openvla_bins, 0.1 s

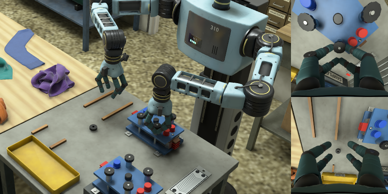R -132 -25 1703, -9 81 58, 81 40 -43, 38, tips 18 -27 130, 19 27 131, -19 26 131, -19 -27 131. L 41 112 1601, -9 81 58, 99 11 0, 22, tips 18 19 130, 19 -19 131, -19 -6 126, -19 4 126. Base. Camera 1125, 9 -81 -58

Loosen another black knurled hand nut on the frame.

128 128 128 128 128 128 86 128 128 128 128 128 128 128 128 128 128 128 128 131 128 129 132 91 102 16 128 130 128 128 126 129 128 126 129 128 130 129 128 128 128
